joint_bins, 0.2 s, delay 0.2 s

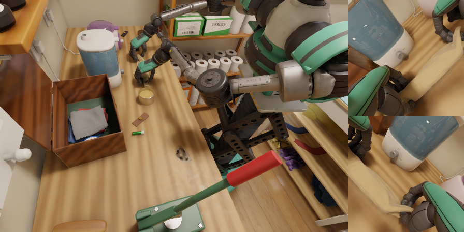R joints 51 66 -65 82 83 -37 -13, 546 -365 18, 2 0 -100, 92 40 2, 9, tips 16 40 120, 23 63 124, 6 64 123, -10 40 62, -21 39 56. L joints 63 -10 -86 62 22 -73 78, 501 -183 17, 3 0 -100, -100 3 -3, 26, tips 15 -27 124, 21 -68 125, 4 -69 125, -13 -67 122, -28 -69 109. Torso joints 323. Base. Camera 456 536 614, -11 -62 -78, -99 6 10

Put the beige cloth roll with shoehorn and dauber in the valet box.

128 128 128 128 128 128 128 44 128 126 129 128 128 129 128 129 129 128 129 128 128 128 127 128 128 128 128 128 128 128 16 128 120 126 128 132 127 128 131 128 128 129 128 128 129 128 128 128 128 128
